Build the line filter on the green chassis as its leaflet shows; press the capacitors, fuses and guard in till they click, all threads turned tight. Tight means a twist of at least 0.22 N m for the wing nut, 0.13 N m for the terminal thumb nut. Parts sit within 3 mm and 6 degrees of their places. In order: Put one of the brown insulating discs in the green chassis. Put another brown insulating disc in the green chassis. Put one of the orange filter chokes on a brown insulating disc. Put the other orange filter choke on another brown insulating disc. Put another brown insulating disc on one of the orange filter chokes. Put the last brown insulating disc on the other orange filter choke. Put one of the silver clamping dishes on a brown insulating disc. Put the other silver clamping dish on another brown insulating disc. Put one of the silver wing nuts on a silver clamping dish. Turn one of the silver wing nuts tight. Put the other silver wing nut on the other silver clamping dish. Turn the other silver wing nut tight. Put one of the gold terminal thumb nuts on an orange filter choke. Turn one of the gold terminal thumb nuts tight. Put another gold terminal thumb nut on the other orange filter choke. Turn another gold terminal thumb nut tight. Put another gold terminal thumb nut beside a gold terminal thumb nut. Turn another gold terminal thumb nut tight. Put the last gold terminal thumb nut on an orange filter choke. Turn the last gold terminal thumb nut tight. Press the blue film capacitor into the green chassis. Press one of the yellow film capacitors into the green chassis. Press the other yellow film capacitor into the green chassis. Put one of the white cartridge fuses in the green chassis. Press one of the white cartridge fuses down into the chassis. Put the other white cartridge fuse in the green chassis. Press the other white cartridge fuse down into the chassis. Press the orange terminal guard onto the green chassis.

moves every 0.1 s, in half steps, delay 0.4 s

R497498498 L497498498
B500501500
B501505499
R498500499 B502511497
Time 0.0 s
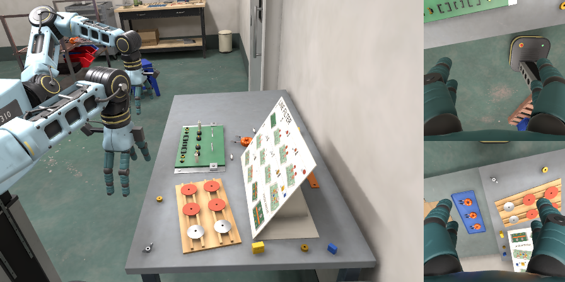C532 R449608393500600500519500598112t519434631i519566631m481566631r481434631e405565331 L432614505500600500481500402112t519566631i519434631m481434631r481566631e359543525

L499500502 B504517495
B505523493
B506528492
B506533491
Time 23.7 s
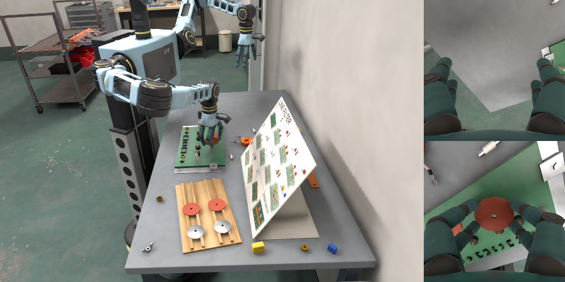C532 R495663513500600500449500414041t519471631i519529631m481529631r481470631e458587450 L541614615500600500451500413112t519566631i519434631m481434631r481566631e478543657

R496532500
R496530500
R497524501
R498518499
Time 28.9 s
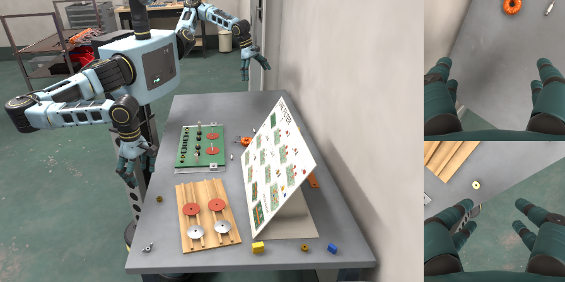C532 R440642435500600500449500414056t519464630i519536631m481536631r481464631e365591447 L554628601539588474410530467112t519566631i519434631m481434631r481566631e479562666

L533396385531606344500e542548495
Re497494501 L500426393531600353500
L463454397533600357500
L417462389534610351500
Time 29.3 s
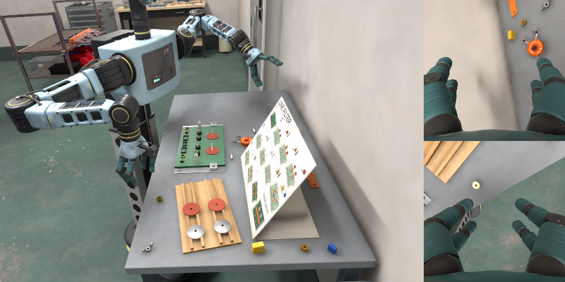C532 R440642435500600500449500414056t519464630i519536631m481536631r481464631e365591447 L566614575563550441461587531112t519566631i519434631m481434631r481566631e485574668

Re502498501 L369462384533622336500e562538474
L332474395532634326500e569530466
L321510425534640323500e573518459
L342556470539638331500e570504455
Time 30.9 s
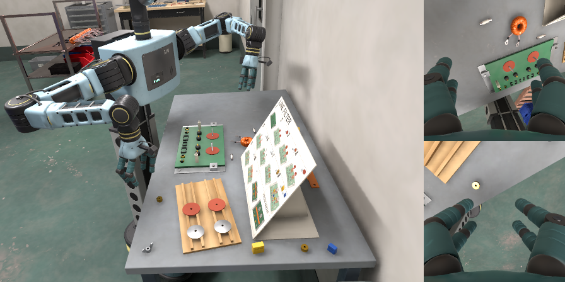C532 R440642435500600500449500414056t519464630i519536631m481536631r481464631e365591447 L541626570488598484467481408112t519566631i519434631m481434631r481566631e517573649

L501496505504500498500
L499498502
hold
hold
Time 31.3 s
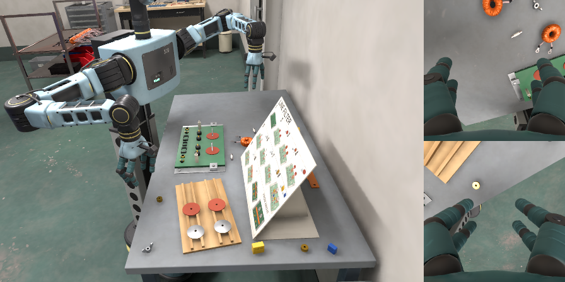C532 R440642435500600500449500414056t519464630i519536631m481536631r481464631e365590447 L547625576500600499458499409112t519566631i519434631m481434631r481566631e517570647

hold
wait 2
L496498502
hold
hold
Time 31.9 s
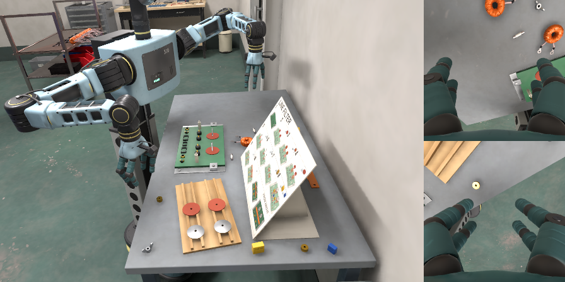C532 R440642435500600500449500414056t519464630i519536631m481536631r481464631e365591447 L547625576500600500458500409112t519566631i519434631m481434631r481566631e517570647

L499500502
hold
L502502501t500494500i500506500m500506500r500494500
L508514498t500488500i500512500m500512500r500488500
L518532492t500488500i500512500m500512500r500488500
L538564483t500489500i500511500m500511500r500489500
L556590475t500489500i500511500m500511500r500489500e537516457
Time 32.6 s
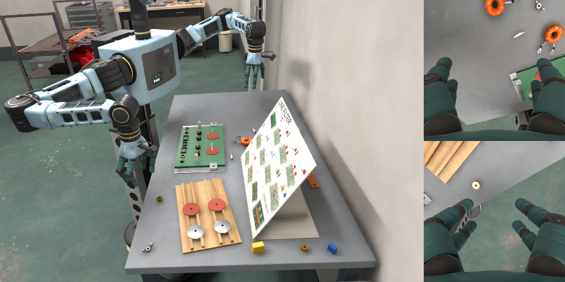C532 R440642435500600500449500414056t519464630i519536631m481536631r481464631e365591447 L547625576500600500458500409112t519564631i519435631m481435631r481565631e517570647

L568612471t500489500i500511500m500511500r500489500
L575620467t500489500i500511500m500511500r500489500
L575620467t500497500i500505500m500505500r500495500
L571614470t500485498i500523497m500523497r500477497
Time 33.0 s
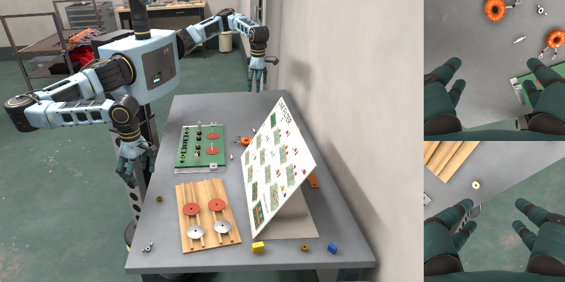C532 R440642435500600500449500414056t519464630i519536631m481536631r481464631e365591447 L552634574499600500458500409083t519549631i519450631m481450631r481550631e521570643

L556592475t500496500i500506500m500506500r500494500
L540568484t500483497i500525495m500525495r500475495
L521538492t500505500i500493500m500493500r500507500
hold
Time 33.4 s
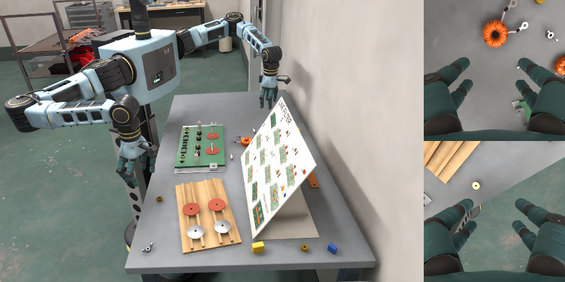C532 R440642435500600500449500414056t519464630i519536631m481536631r481464631e365591448 L565654568498600501458500409059t519538631i519462631m481462631r481538631e529575630

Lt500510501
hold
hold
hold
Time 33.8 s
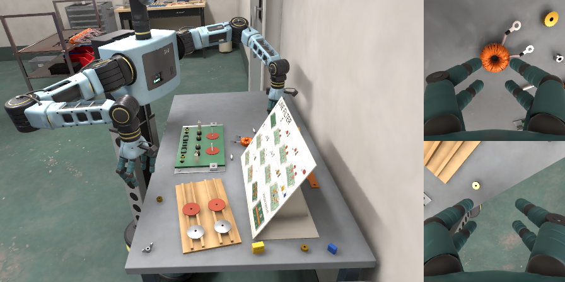C532 R440642435500600500449500414056t519464630i519536631m481536631r481464631e365591448 L571663565499600500458500409049t519534631i519469631m481469631r481531630e532579625

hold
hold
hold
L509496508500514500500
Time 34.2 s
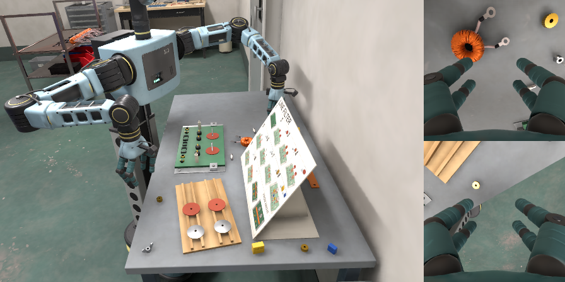C532 R440642435500600500449500414056t519464630i519536631m481536631r481464631e365591448 L571663565500600500458500409059t519538631i519463631m481463631r481537631e532579625

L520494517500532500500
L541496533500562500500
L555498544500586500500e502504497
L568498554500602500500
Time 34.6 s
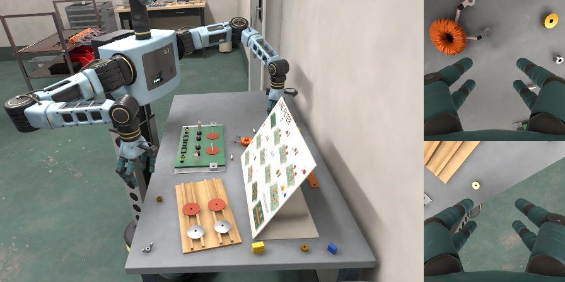C532 R440642435500600500449500414056t519464630i519536631m481536631r481464631e365591448 L571663565500600500456500410059t519538631i519463631m481463631r481538631e532579625

L569498552500604500500
L557500545500588500500
L541502533500566500500
L522502518499538497500
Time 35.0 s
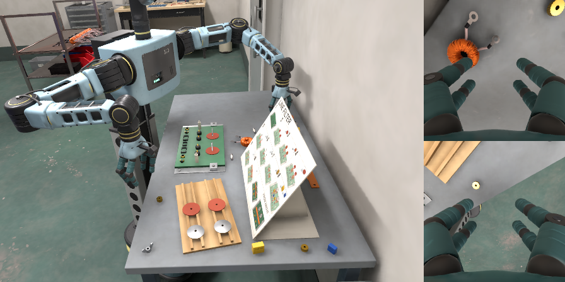C532 R440642435500600500449500414056t519464630i519536631m481536631r481464631e365591448 L580662572499600500422500437059t519538631i519462631m481462631r481538631e532579625

hold
hold
L499498502
hold
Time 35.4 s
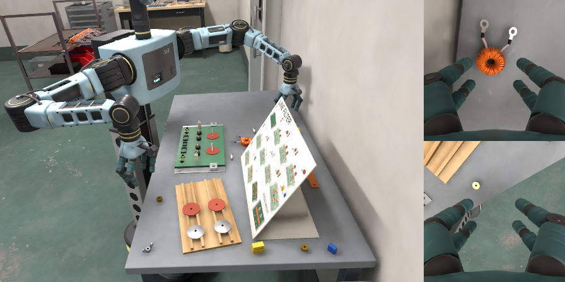C532 R440642435500600500449500414056t519464630i519536631m481536631r481464631e365591448 L588663578499600500403499476059t519538631i519462631m481462631r481538631e532582624

L499502502500502500500
L499516502500512500500
L498532503500522500500
L498550503500526500500
L496560502500520500500
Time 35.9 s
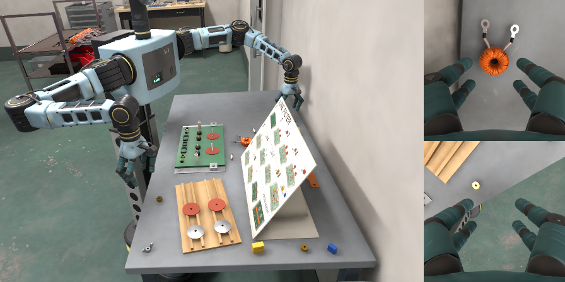C532 R440642435500600500449500414056t519464630i519536631m481536631r481464631e365591448 L588663578500600500403500478059t519538631i519462631m481462631r481538631e532582624

L497552501500512500500
L497536501
L499518502
hold
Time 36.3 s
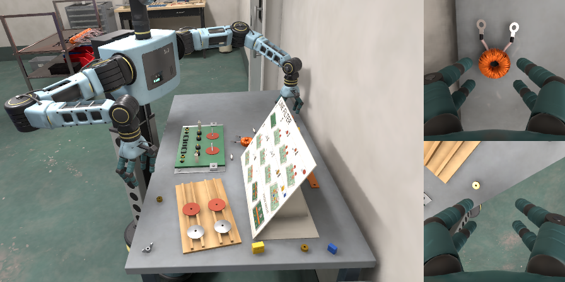C532 R440642435500600500449500414056t519464630i519536631m481536631r481464631e365591448 L588669578500600500401500489059t519538631i519462631m481462631r481538631e533585622

hold
Lt500494500i500506500m500506500r500494500
Lt500488500i500512500m500512500r500488500
Lt500488500i500512500m500512500r500488500
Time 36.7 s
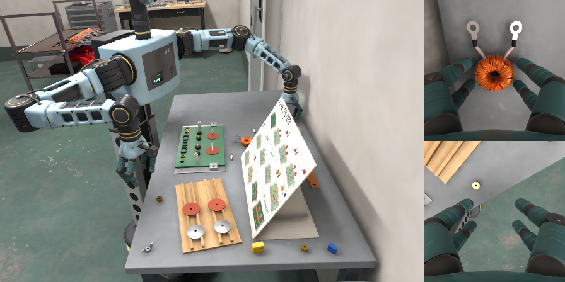C532 R440642435500600500449500414056t519464630i519536631m481536631r481464631e365591448 L588675578500600500400500493059t519538631i519462631m481462631r481538631e533588621

Lt500488500i500512500m500512500r500488500
Lt500497499i500504499m500504499r500496499
Lt500493498i500512497m500512497r500489497
Lt500488496i500520494m500520494r500482495
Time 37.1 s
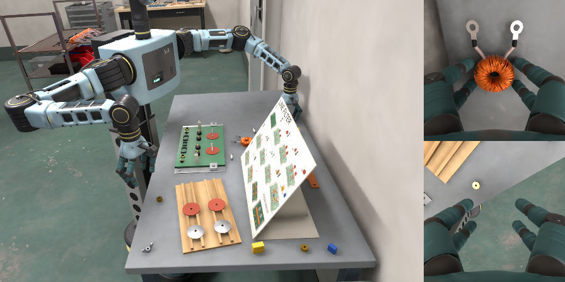C532 R440642435500600500449500414056t519464630i519536631m481536631r481464631e365591448 L588675578500600500400500493046t519531631i519469631m481469631r481531631e533588621

Lt500487496i500521494m500521494r500480494
Lm500520495
Lr500481495
hold
hold
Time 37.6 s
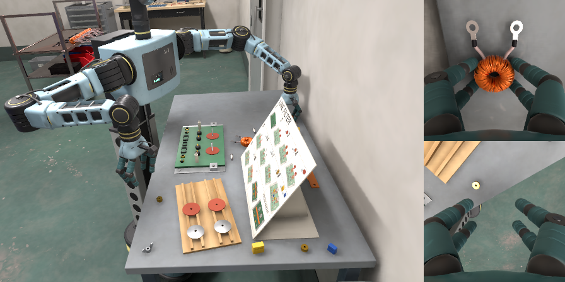C532 R440642435500600500449500414056t519464630i519536631m481536631r481464631e365591448 L588675578500600500400500493042t519529631i519471631m481471631r481529631e533588621

L493472500500502500500
L481446496500508500500
L444422481500528500500
L398418464500550500500e481454552
L361434448500570500500e478456550
L340456441499580502500e481472540
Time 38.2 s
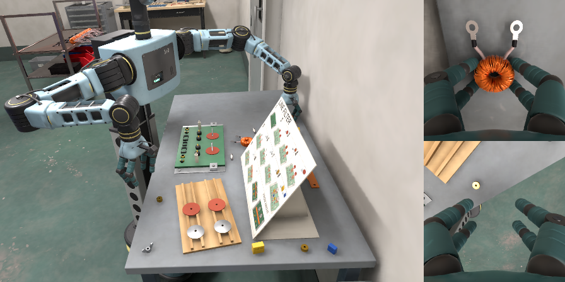C532 R440642435500600500449500414056t519464630i519536631m481536631r481464631e365591448 L588674578500600500400500493042t519529630i519471631m481471631r481529631e533586622

L332474438501584503500e488486525
L330480437501586503500e496490507
L330482437501588503500e503486490
L329482439500588504500e511486469
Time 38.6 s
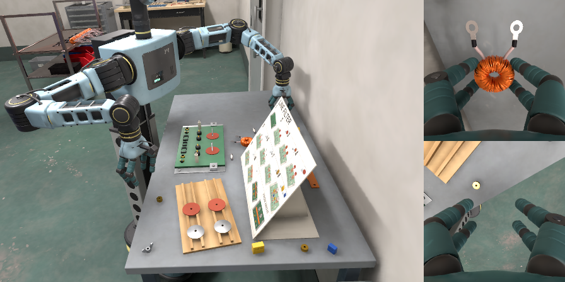C532 R440642435500600500449500414056t519464630i519536631m481536631r481464631e365591448 L572661572501600500403501523042t519529630i519471631m481471631r481529631e529579631

L328482438500588504500e518484453
L328482438501588503500e525484434
L328484438501588503500e529482408
L333492441501584503500e527486386
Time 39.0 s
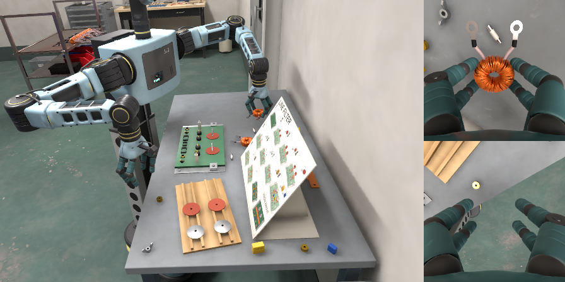C532 R440642435500600500449500414056t519464630i519536631m481536631r481464631e365591447 L543658561502600500426501567042t519529630i519471631m481471631r481529631e529577631

L355520450500574504500e522502380
L383548462500558504500
L427560478498536503500
L463552492499518502500
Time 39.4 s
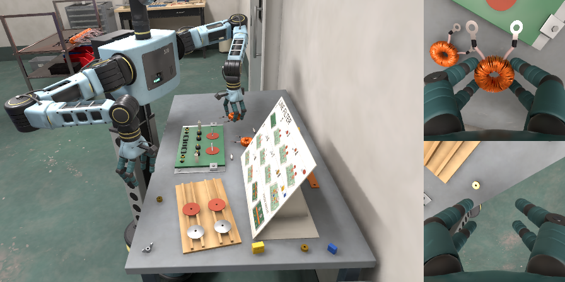C532 R440642435500600500449500414056t519464630i519536631m481536631r481464631e365590447 L515656551501600500468500595042t519529630i519471631m481471631r481529631e533574617

L488532500
L496514502
hold
hold
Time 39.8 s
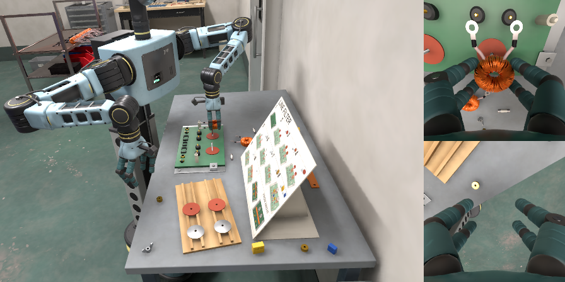C532 R440642435500600500449500414056t519464630i519536631m481536631r481464631e365591447 L497663544500600501499499600042t519529630i519471631m481471631r481529631e535578601

hold
L498504499499502502500
L498508499
L498512499
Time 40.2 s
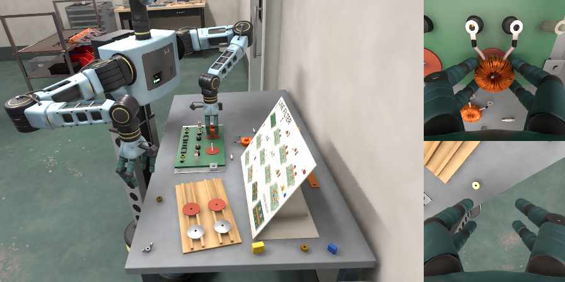C532 R440642435500600500449500414056t519464630i519536631m481536631r481464631e365591448 L496666544500600501501499600042t519529630i519471631m481471631r481529631e535579600

L498510499498502499500
L497510501
L499510502
L499510502500500500500
L501510503
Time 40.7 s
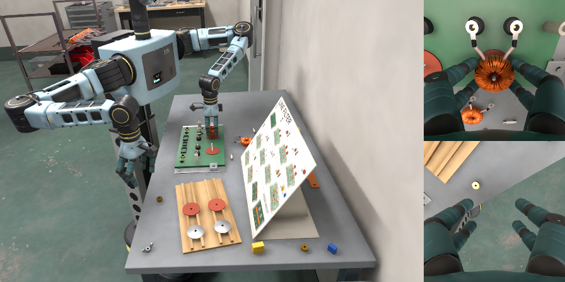C532 R440642435500600500449500414056t519464630i519536631m481536631r481464631e365591448 L496668543499600500502500600042t519529630i519471631m481471631r481529631e536580600

L498508503
hold
L498502503
hold
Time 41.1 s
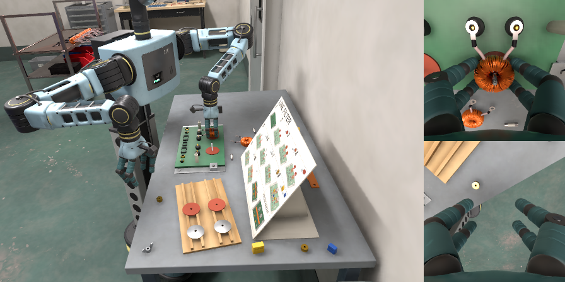C532 R440642435500600500449500414056t519464630i519536631m481536631r481464631e365591448 L496670543500600500502500600042t519529630i519471631m481471631r481529631e536581599

hold
hold
hold
hold
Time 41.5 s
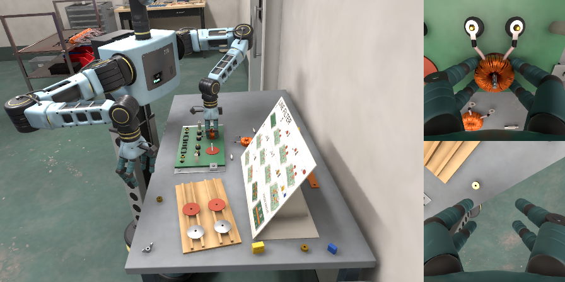C532 R440642435500600500449500414056t519464630i519536631m481536631r481464631e365591448 L496671543500600500502500600042t519529630i519471631m481471631r481529631e536582599

L501500503
hold
Lt499488498i501520494m501520494r501481495
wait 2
L500500504t500494499i501510498m501510498r501490498
Lt500500499i500499500m500499500r500499500
Lt500502500i500498500m500498500r500502500
Lt500504500i500496500m500496500r500504500
Lt500505500i500495500m500495500r500506500
Lt500505500i500495500m500495500
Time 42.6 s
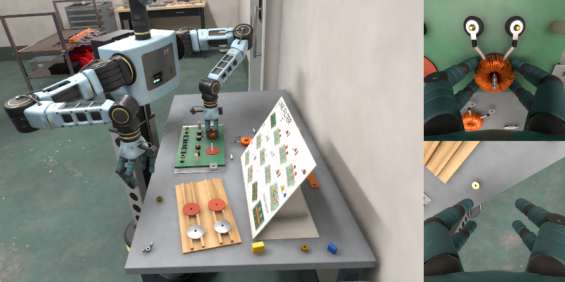C532 R440642435500600500449500414056t519464630i519536631m481536631r481464631e365591447 L496671543500600500502500600044t519530631i519470631m481470631r481530631e536582599

L499500502i500497500m500497500
Li500499500m500499500
L503486499t500502500i500498500m500498500r500503500
L511462497500496500500
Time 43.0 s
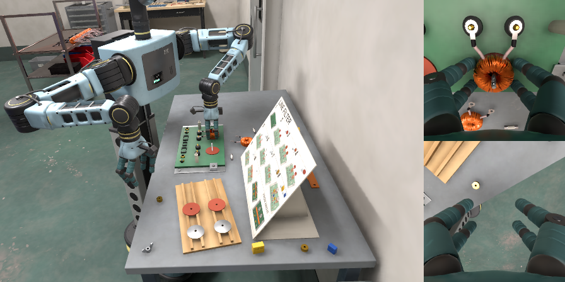C532 R440642435500600500449500414056t519464630i519536631m481536631r481464631e365591447 L496671543500600500502500600054t519535631i519465631m481465631r481535631e536582599

L543448486500486500500
L592452466500472500500
L637470448500458500500
L664484438500450500500
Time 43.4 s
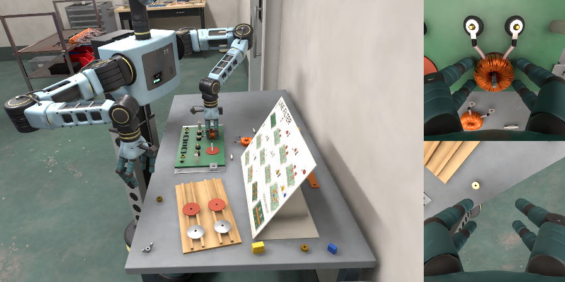C532 R440642435500600500449500414056t519464630i519536631m481536631r481464631e365591447 L496669543500600500502500600059t519537631i519463631m481463631r481537631e536581600

L654496442498452499500e500502484
L625502453499462497500
L581502469499476497500
L541500485499488497500
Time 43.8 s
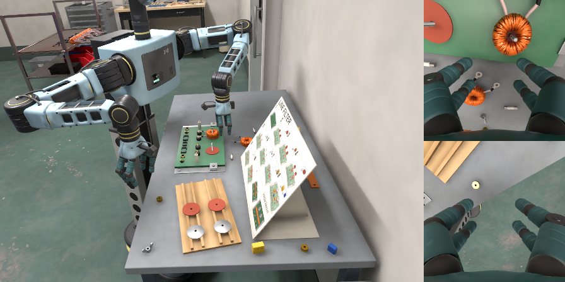C532 R440642435500600500449500414056t519464630i519536631m481536631r481464631e365591447 L516663535499600501481499598059t519538631i519462631m481462631r481538631e535578603

L514500496
hold
hold
hold
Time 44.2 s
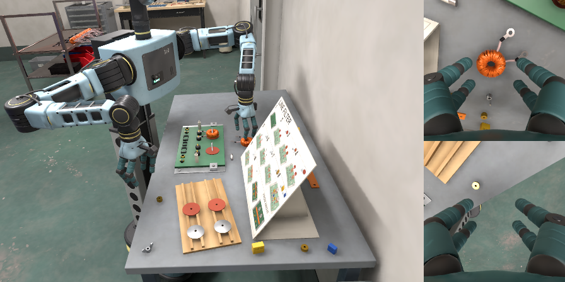C532 R440642435500600500449500414056t519464630i519536631m481536631r481464631e365591448 L533663529499600501464499593060t519538631i519462631m481462631r481538631e535579599

L499516502
L499534502
L500554504
L500560504
L498552503
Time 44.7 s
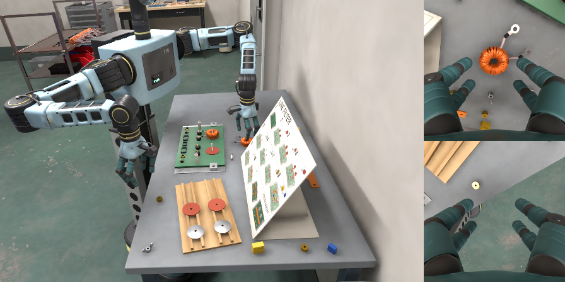C532 R440642435500600500449500414056t519464630i519536631m481536631r481464631e365591448 L533663528500600500464500593060t519538631i519462631m481462631r481538631e535579599

L499534502
L499516502
hold
hold
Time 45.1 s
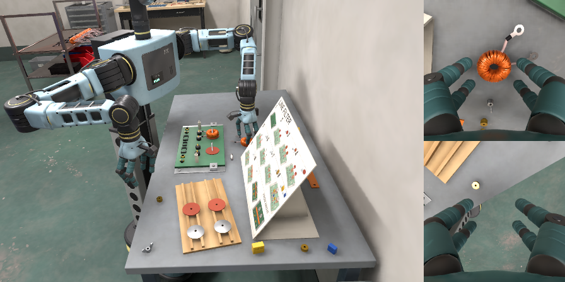C532 R440642435500600500449500414056t519464630i519536631m481536631r481464631e365591448 L533672529500600501464499593060t519538631i519462631m481462631r481538631e535584597

Lt500494500i500506500m500506500r500494500
Lt500488500i500512500m500512500r500488500
Lt500488500i500512500m500512500r500488500
Lt500488500i500512500m500512500r500488500
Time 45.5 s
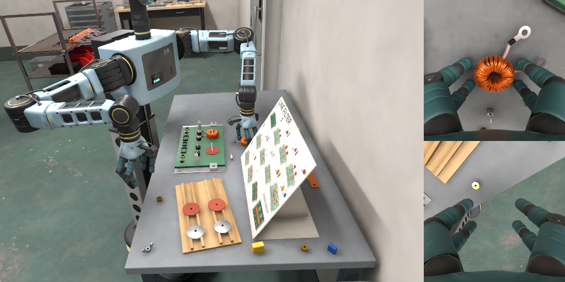C532 R440642435500600500449500414056t519464630i519536631m481536631r481464631e365591448 L533675528500600500464500593060t519538631i519462631m481462631r481538631e535585597

Lt500498499i500504499m500504499r500497499
Lt500493498i500512497m500512497r500490497
Lt500488496i500520494m500520494r500482494
Lt500487497i500521494m500521494r500480495
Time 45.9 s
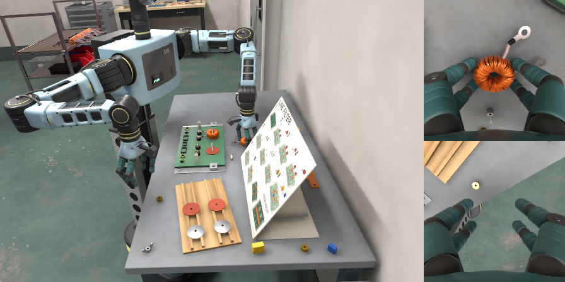C532 R440642435500600500449500414056t519464630i519536631m481536631r481464631e365591448 L533675529500600500464500593044t519529631i519469632m481469632r481530631e535585597

Lr500481495
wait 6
L499476502
L495452501500498500500
L476416493498490499500
L450398482500480500500
L413414467500466500500
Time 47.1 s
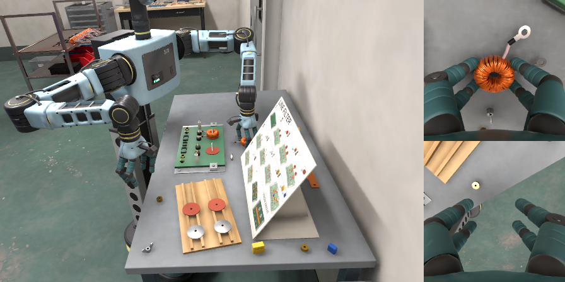C532 R440642435500600500449500414056t519464630i519536631m481536631r481464631e365591448 L533675528500600500464500593042t519529631i519471631m481471631r481529631e535585597

L379448452500454500500e489468436
L359480445500446500500
L355498443500444500500
L372516453499450502500
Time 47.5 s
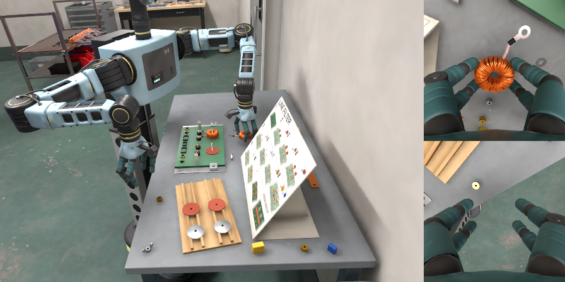C532 R440642435500600500449500414056t519464630i519536631m481536631r481464631e365591448 L529662527500600500457500590042t519529631i519471631m481471631r481529631e535578597

L398534464499462502500
L438542480499476502500
L470538492
L490524501
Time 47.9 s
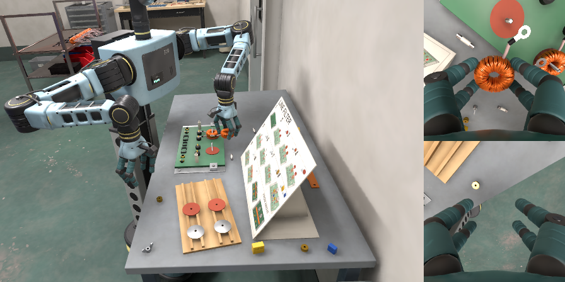C532 R440642435500600500449500414056t519464630i519536631m481536631r481464631e365591447 L506658517501600500432500573042t519529631i519471631m481471631r481529631e532576581

L496510502
hold
hold
hold
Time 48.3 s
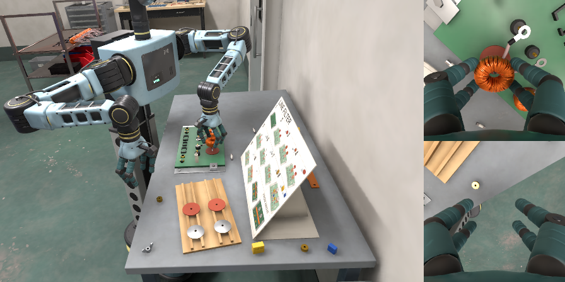C532 R440642435500600500449500414056t519464630i519536631m481536631r481464631e365591447 L495665513500600501422500563042t519529631i519471631m481471631r481529631e530580575

L499504502
L499508502500502500500
L499512502
L501510503
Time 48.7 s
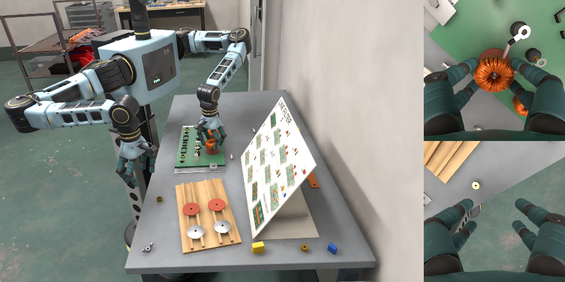C532 R440642435500600500449500414056t519464630i519536631m481536631r481464631e365591448 L495666513500600500422500563042t519529631i519471631m481471631r481529631e530581575

L501510503
L501508503
L498508503
L498510503
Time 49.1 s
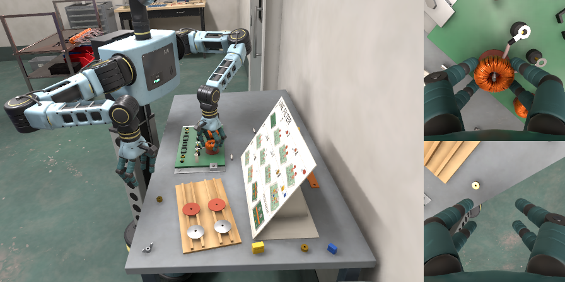C532 R440642435500600500449500414056t519464630i519536631m481536631r481464631e365591447 L495668513500600501423500564042t519529631i519471631m481471631r481529631e530582574

L498508503
L499506502
hold
hold
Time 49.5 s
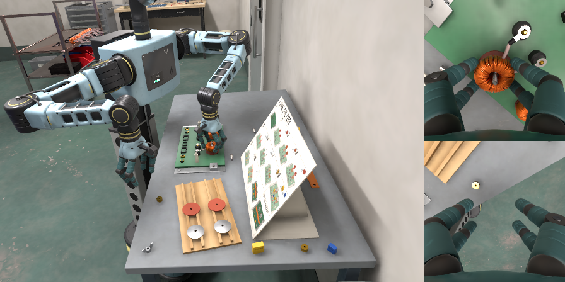C532 R440642435500600500449500414056t519464630i519536631m481536631r481464631e365591448 L495670513500600501423500564042t519529631i519471631m481471631r481529631e529583574

hold
R525508501500512500500t499499500i500501500m500501500r500499500 Lt499491498i501515497m501515497r501486497
R555518497500524500500 L500496504t500497499i500505499m500505499r500495499
R603534495500544500500 L506478510500498500500t500501500i500499500m500499500r500501500
